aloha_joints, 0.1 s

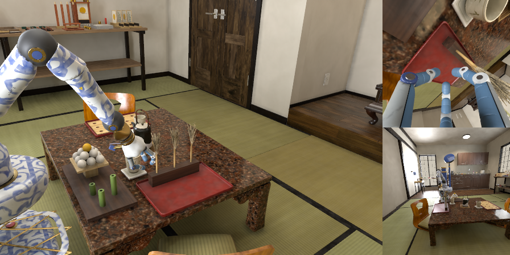R joints 36 37 26 119 9 -1 -43, 575 -68 490, 50 11 -86, 83 23 52, 27, tips 0 -22 146, 19 11 147, -19 10 147. Torso joints 159. Base. Camera 150 -1015 1099, 51 76 -40, 83 -55 2
[0.624, 0.651, 0.455, 2.071, 0.165, -0.009, -0.743, 0.19, 0.000, -0.022, 0.146, 0.019, 0.011, 0.147, -0.019, 0.010, 0.147, 0.159, 0.000, 0.000, 0.000]

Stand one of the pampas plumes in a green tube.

[0.543, 0.735, 0.450, 2.053, 0.185, -0.102, -0.718, 0.19, 0.000, -0.023, 0.146, 0.018, 0.011, 0.147, -0.019, 0.011, 0.147, 0.159, 0.000, 0.000, 0.000]
